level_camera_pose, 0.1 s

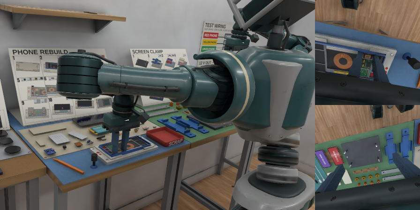R 343 189 1204, 0 100 0, -74 0 -67, 110. L -74 432 835, -1 100 0, -75 -1 -66, 23. Base. Camera 460, 4 31 95, 99 -11 0
R586547551500600500426500433110 L482608459499600500425499434023 B500500500

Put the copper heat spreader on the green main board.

L482607459499600500425499434035
